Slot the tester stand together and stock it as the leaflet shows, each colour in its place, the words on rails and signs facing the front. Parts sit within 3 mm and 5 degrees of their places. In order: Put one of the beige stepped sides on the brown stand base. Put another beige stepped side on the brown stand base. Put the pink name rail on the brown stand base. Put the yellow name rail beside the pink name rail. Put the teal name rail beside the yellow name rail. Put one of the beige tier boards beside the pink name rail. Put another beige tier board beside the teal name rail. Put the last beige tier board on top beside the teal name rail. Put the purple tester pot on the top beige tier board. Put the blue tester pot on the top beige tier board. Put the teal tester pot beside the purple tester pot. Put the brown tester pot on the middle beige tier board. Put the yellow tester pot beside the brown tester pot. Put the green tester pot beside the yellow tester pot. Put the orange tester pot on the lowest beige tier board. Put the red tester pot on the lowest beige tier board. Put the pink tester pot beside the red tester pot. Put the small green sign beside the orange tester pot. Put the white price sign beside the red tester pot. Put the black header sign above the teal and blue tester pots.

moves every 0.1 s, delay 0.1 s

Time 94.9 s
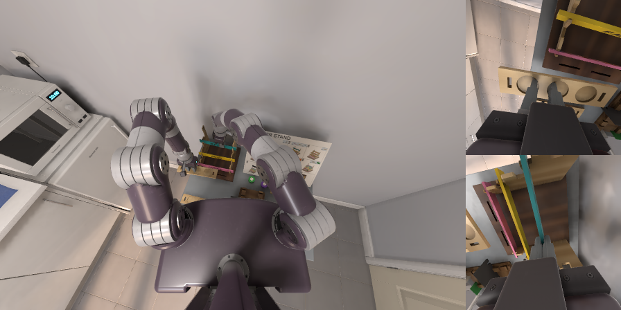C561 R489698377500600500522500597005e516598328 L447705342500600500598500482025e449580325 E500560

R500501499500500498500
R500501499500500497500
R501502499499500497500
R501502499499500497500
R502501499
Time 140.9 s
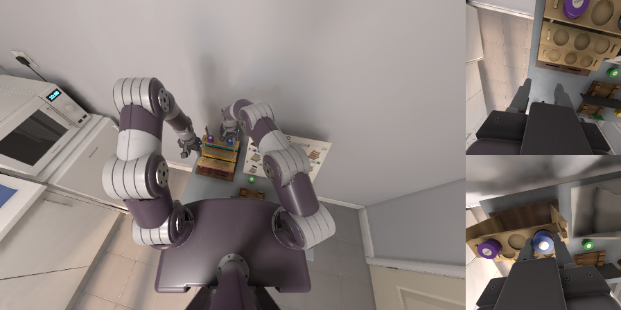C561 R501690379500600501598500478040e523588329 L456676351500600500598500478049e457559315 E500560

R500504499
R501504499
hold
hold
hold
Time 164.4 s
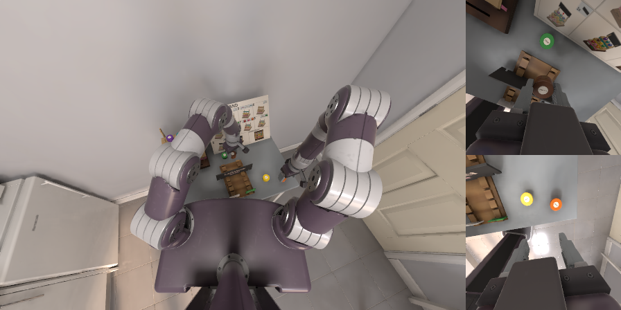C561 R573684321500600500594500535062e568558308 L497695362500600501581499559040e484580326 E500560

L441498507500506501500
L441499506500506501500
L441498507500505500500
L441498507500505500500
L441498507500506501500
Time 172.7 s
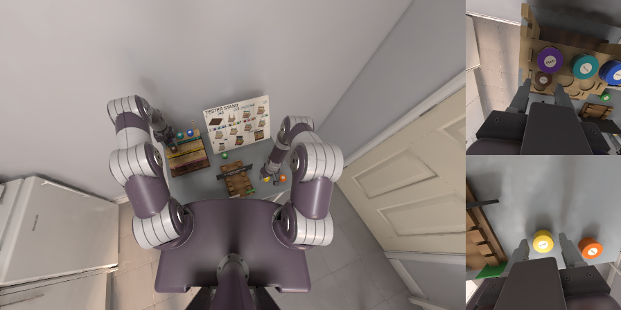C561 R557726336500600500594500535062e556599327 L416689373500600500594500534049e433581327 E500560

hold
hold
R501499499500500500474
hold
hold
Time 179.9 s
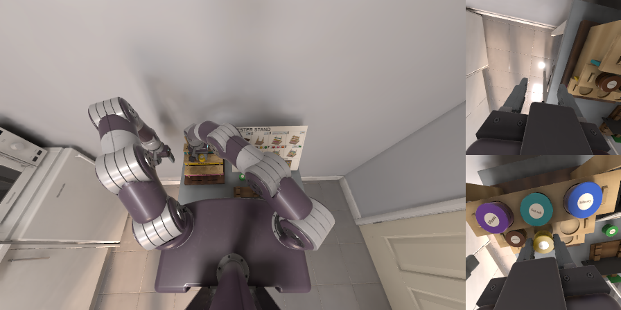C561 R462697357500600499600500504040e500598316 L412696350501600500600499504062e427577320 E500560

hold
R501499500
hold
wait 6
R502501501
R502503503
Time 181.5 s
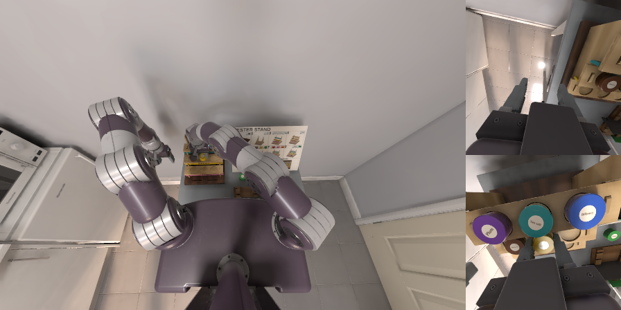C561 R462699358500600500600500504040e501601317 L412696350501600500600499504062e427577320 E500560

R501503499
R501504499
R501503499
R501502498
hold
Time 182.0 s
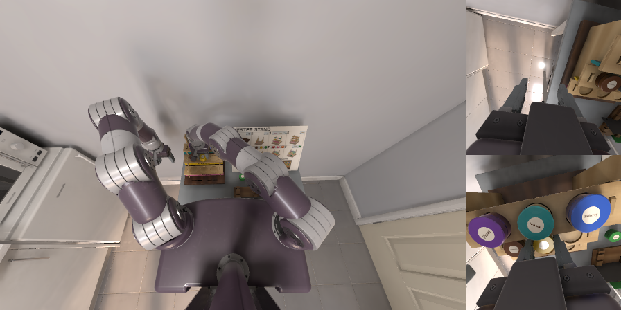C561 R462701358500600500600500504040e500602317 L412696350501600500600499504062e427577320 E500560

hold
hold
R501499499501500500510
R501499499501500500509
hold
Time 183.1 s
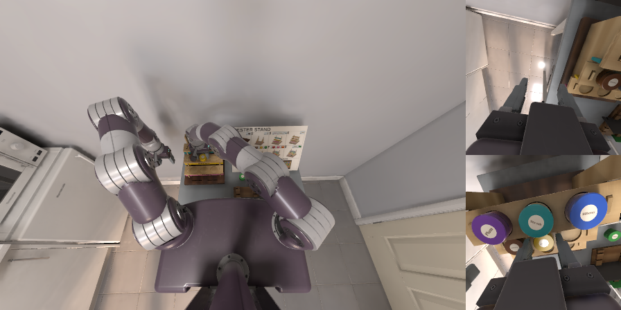C561 R463697358500600501600500504049e501598317 L415696347501600500600499504062e428576319 E500560

R529480500 L528504479
R540480500499500500513 L535504481
R547486499 L541505486
R551494498 L545504490
R554501497 L546504494
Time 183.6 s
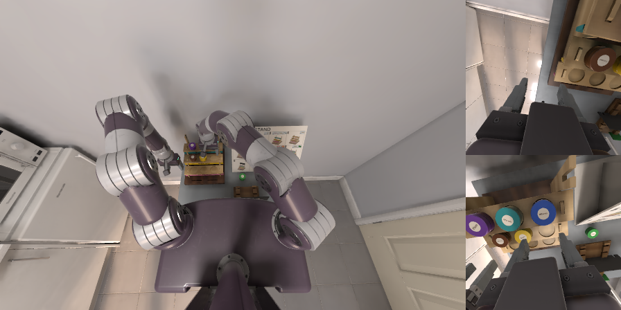C561 R480689359499600500600501504062e512583318 L430699339500600500600500504062e438575321 E500560

R557504496 L546504496
R558507495 L547504498
R559509494 L547504499
R558510492501500499500 L547504500
R557510490 L547504500500500500500
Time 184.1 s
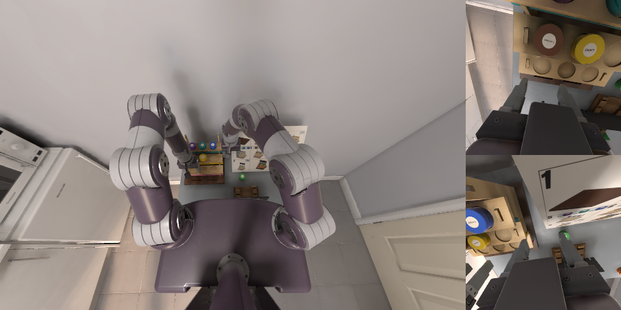C561 R511693356499600500600501504062e527577321 L456702338500600500600500504062e456576325 E500560

R557510488 L547504501
R557509486 L547504502
R556509483 L547504503
R556510481 L547504503
R554510478 L547504503
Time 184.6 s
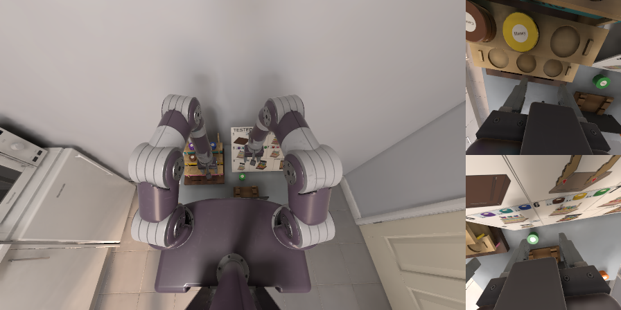C561 R540698349499600501600501504062e544576323 L480705338500600500600500504062e476579325 E500560

R553510475 L547504503
R551510473 L546505503
R549510470 L546506503
R543510467 L544510502
R539509466 L542513502
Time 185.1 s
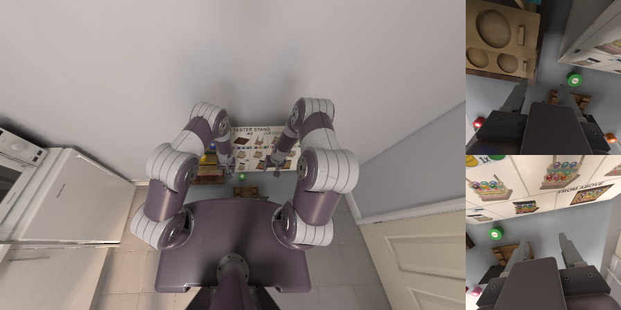C561 R565704335499600500600501504062e563578321 L504708340500600500600500504062e493585322 E500560

R534508467 L536513502
R529508467 L530511502
R527508466e534507488 L524511502
R526507463e534508484 L521511502501500500500
R525508458 L515511501
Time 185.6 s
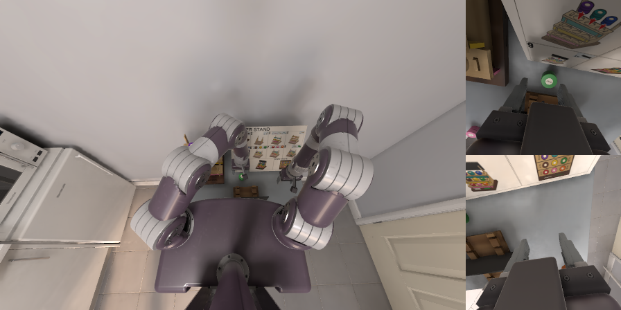C561 R580708320499600501600501504062e581581316 L518714341500600500600500504062e503594320 E500560

R524509454 L508509500
R521509450 L502506499500500499500
R518509447
R515510445
R512510445
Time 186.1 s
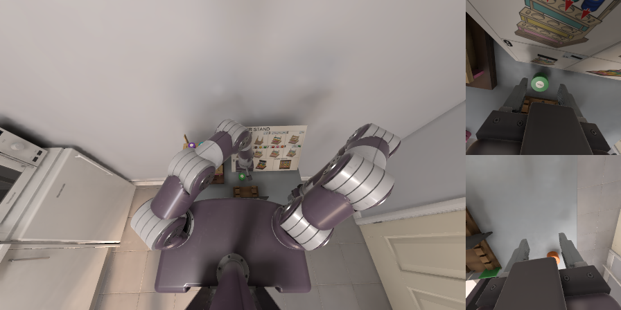C561 R592713292499600501600501504062e601587298 L521718341500600500600500504062e504597320 E500560

R508509450
R505508458
R502508471 L499500500
R501509484
R500508494
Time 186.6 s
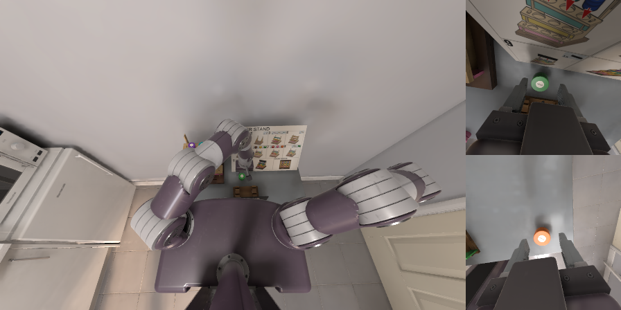C560 R594717275499600502600501504062e611593279 L521718342500600500600500504062e504597320 E500560

R500504498
hold
hold
hold
hold
hold
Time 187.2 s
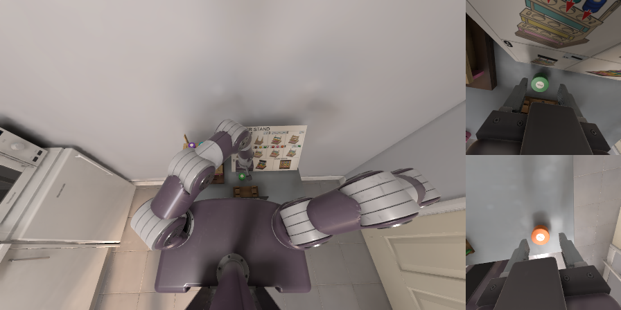C560 R595719274499600501600501504062e611594278 L521718342500600500600500504062e504597320 E500560

R497500500 L498499499
L497499499
hold
R499499499
hold
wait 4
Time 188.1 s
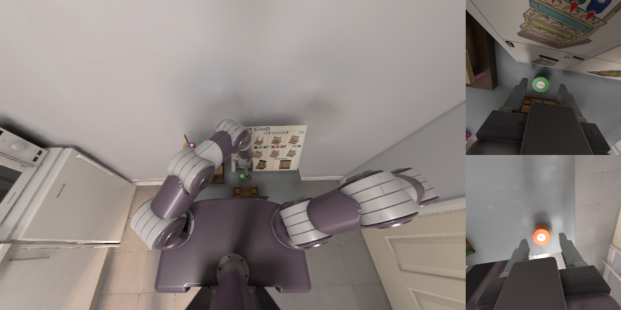C560 R594719274499600501600501504062e611594278 L521718342500600500600500504062e503597320 E500560

L498504496
L497508494
L497513494
L498516497
L498514498
L499509499
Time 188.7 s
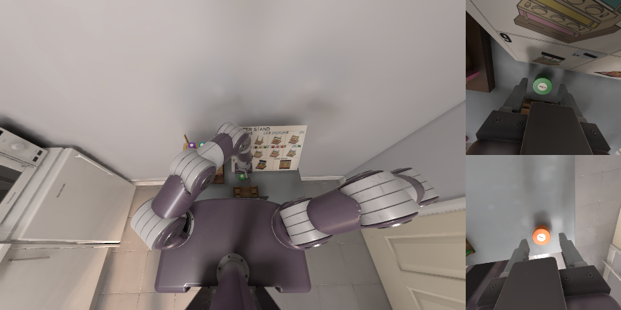C560 R594719274499600501600501504062e611594279 L520724340500600500600500504062e504603320 E500560

hold
hold
L499499499
L499499499500500500474
hold
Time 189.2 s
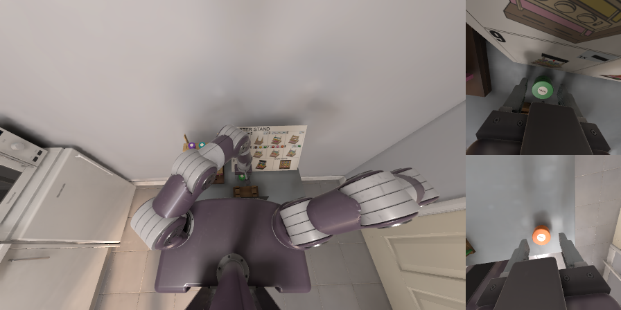C560 R594719274499600501600501504062e611594279 L520726340500600500600500504054e504604320 E500560

hold
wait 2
L499499499500500500494
L497496500
L495491501
L489482504
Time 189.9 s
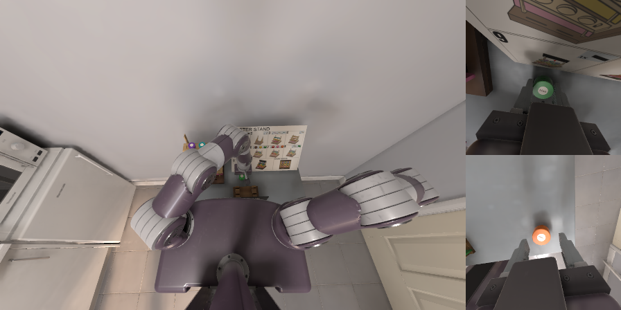C560 R594719274499600501600501504062e611594278 L519723340500600500600500504040e503602321 E500560

L482471508
L475461511
L471456513
L468454514
L467455514
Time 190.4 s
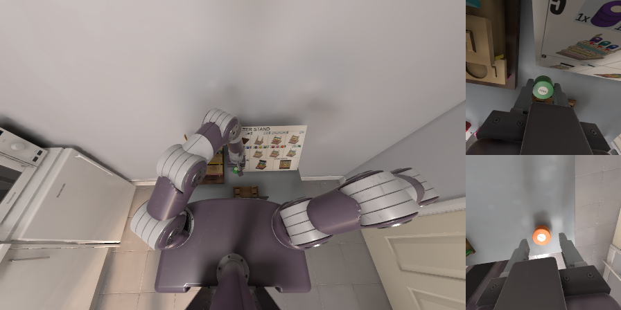C560 R594719274499600501600501504062e611594278 L507705346500600500600500504040e493584323 E500560

L464460515
L461467517
L460479518
L461493517
L464504516
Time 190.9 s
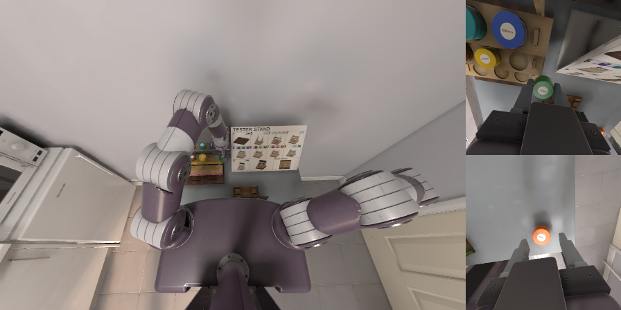C560 R594719274499600501600501504062e612594279 L488691355500600500600500504040e478573324 E500560

L468509514
L474510512
L483508507
L490504503
hold
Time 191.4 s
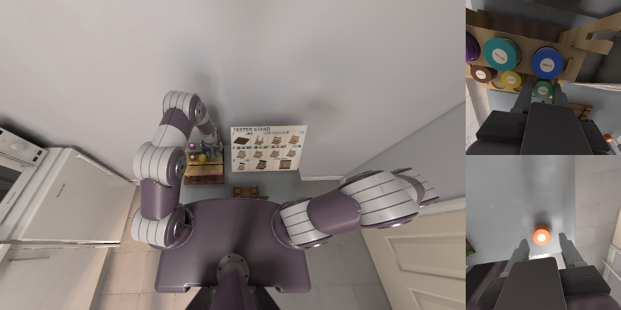C561 R594719274499600501600501504062e612594278 L477696360500600500600500504040e470577328 E500560

hold
hold
L499500500
hold
hold
hold
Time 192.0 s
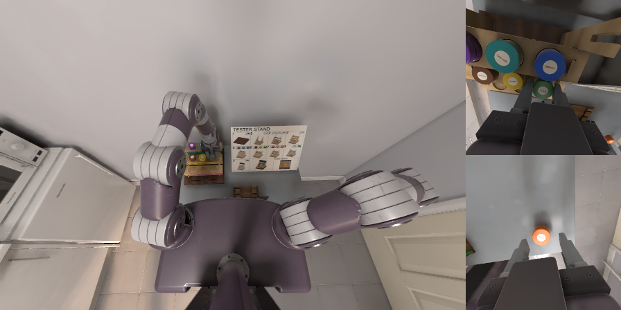C561 R594719274499600501600501504062e612594278 L476696360500600500600500504040e470577329 E500560

hold
L499501499
L498504498
L498505498
L498503499
L499503499
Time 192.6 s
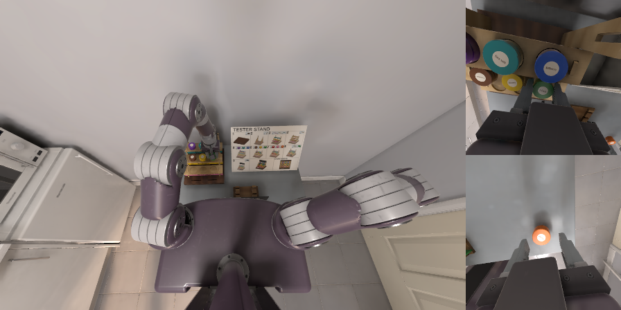C561 R594719274499600501600501504062e612594278 L476698360500600500600500504040e470579329 E500560

L499503499
L499504498
L499503499
L499502499
hold
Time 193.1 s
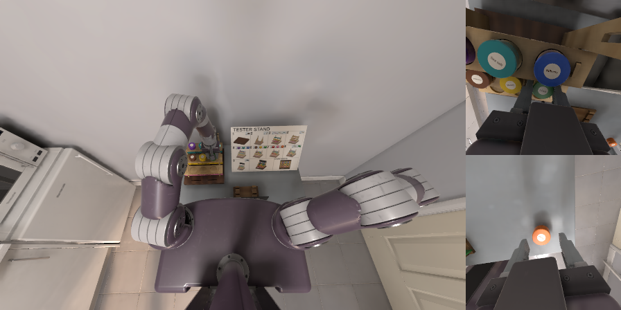C561 R594719274499600501600501504062e612594278 L476700360500600500600500504040e470580330 E500560

hold
hold
R497503499
R495508500
R496513500
R498515500
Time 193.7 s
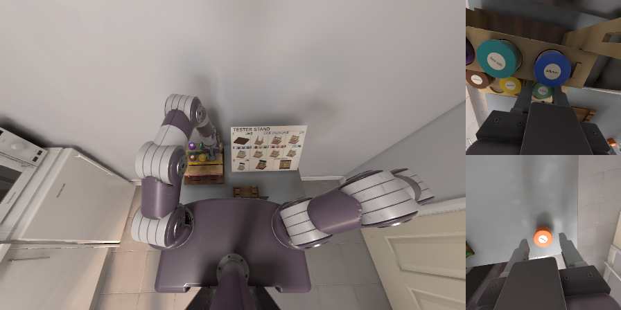C561 R593723274499600501600501504062e612598279 L476700360500600500600500504040e470580330 E500560

R499512499
R499508499
hold
hold
hold
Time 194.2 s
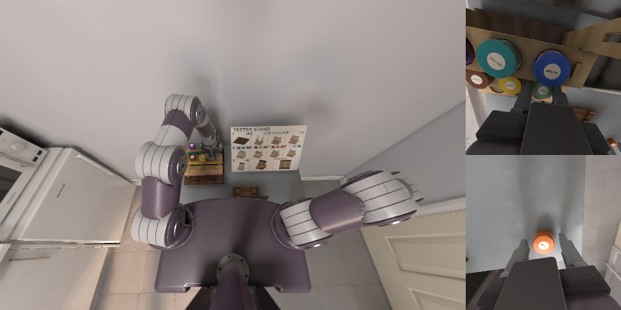C561 R593726274499600501600501504062e612602279 L476700360500600500600500504040e470580330 E500560

R499499499500500500474 L499499499500500500510
L499499499500500500509
hold
hold
hold
R499499499500500499493
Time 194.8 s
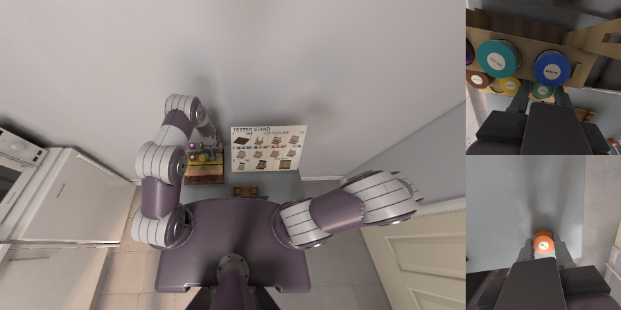C561 R593726274499600501600501504040e612602279 L476700360499600500600501504049e470580330 E500560

R499499499500500499504 L499496499
R499499499500500500500 L499490499
R499497501 L497485498
R499494503 L493482497
R497491511 L485483497
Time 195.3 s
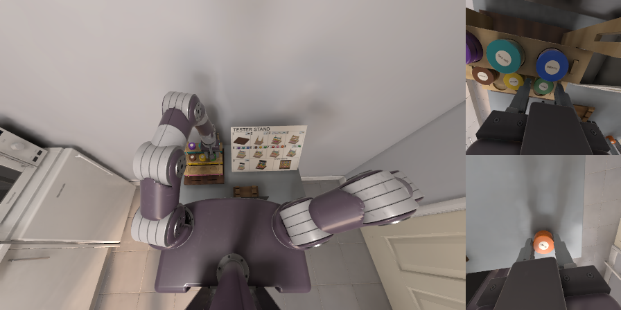C560 R593725275500600500600500504040e611601281 L474694360499600500600501504049e469576328 E500560

R495490524 L475488495
R492489538 L464490493
R489488548 L454490491
R486488550 L448489488
R484488545 L446488487500500500500
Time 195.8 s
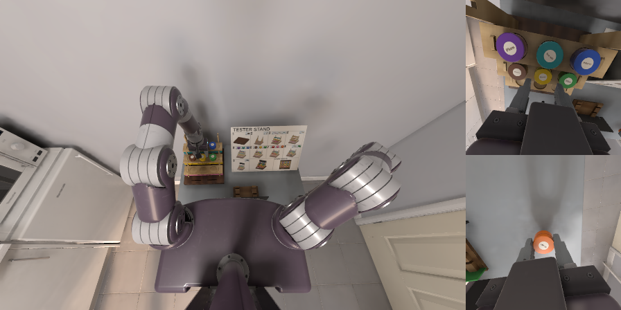C561 R588720296500600499600500504040e599594303 L453688355500600500600500504049e456569324 E500560

R481488541 L447487488
R478488541 L450488488
R475489540 L457491490
R473489537 L465493492
R471489534 L476498495
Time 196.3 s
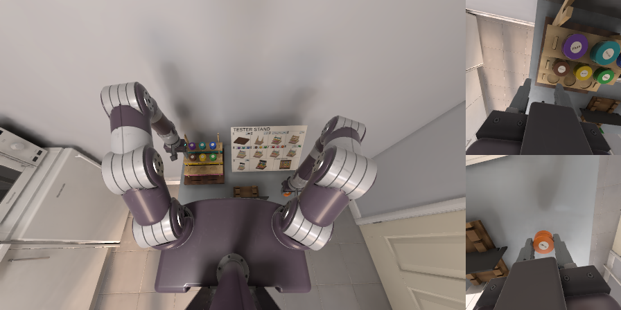C561 R578714315501600500600499504040e579587318 L433684351500600501600500504049e441565319 E500560

R468489533 L487503497
R463488531 L495505498
R457487531
R453486528e456488515 Le500501500
R451486525
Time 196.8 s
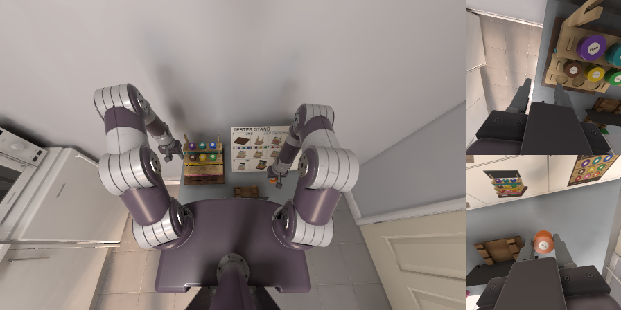C561 R557709331500600500600500504040e557582325 L429686350500600500600500504049e439567319 E500560

R448487521
R447487518
R445486517
R445486514
R444486511
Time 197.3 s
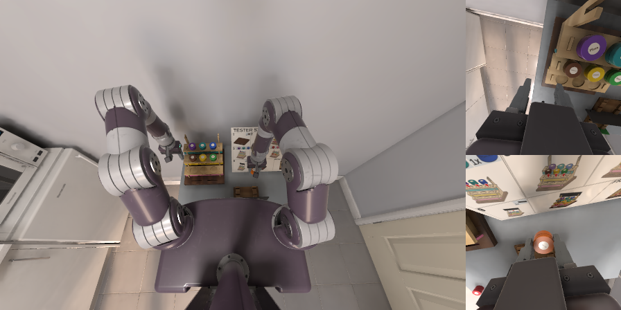C561 R527702341501600500600499504040e534577324 L429686350500600500600500504049e439567319 E500560

R444486509
R444487507
R443487505
R444487503
R446487501
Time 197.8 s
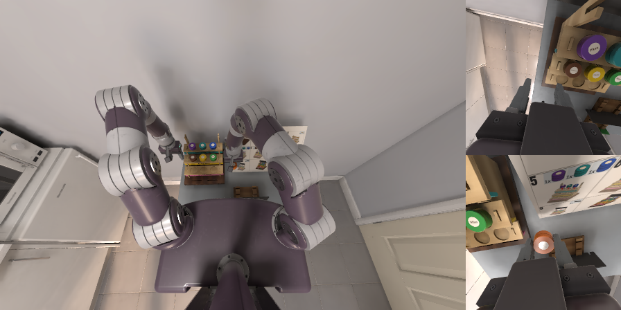C561 R498695344501600500600499504040e517576318 L429686350500600500600500504049e439567319 E500560

R451491500
R459497499
R467505500
R474512500
R481520499
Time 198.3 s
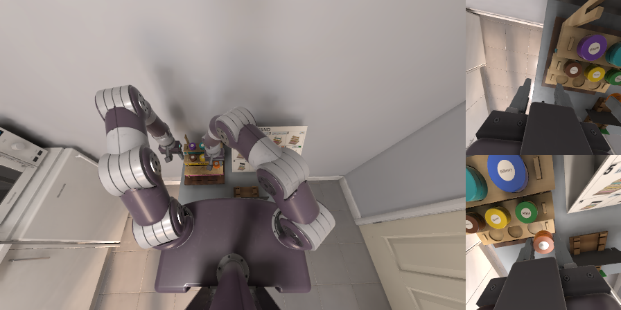C561 R479697345501600500600499504040e506582314 L430686350500600500600500504049e440567319 E500560

R489527499
R496527499
R500520499
R501510500
R502503499 L501499498
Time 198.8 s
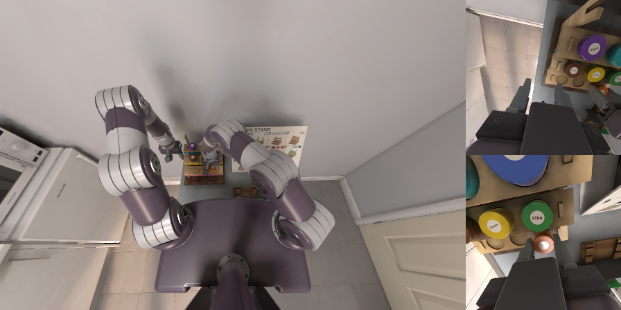C561 R477708344500600500600500504040e503592315 L430686350500600500600500504049e440567319 E500560

R501500499
hold
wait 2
R502499499
R503499499 L503499499
hold
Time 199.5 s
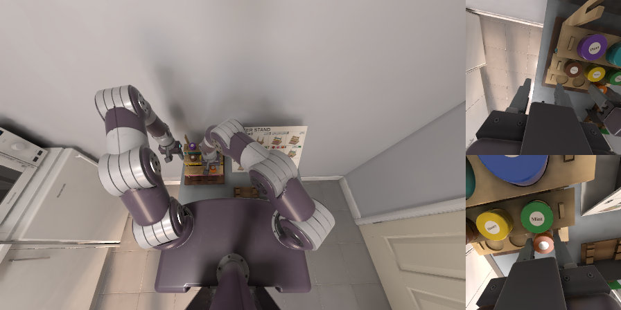C561 R477708344500600500600500504040e503592315 L430686350500600500600500504049e440567319 E500560

hold
hold
hold
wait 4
R501501501
R500503502
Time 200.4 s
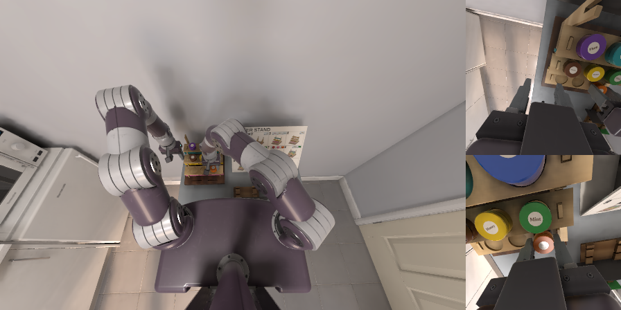C561 R477708345500600500600500504040e503592316 L430686350500600500600500504049e440567319 E500560

R500504501
R501503500
R501502499
R501503499
R501504499
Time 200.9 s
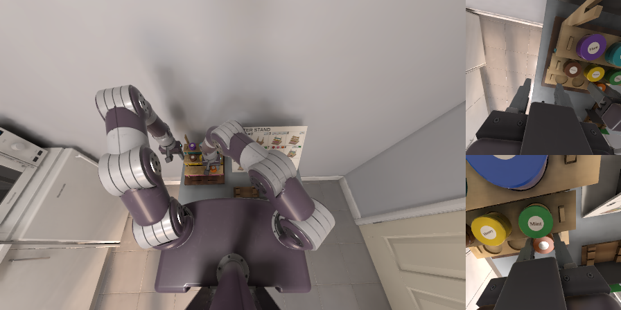C561 R477711345500600500600500504040e503595316 L430686350500600500600500504049e440567319 E500560

R501503499
R501501499
R501500499
hold
hold
R501499499500500500510
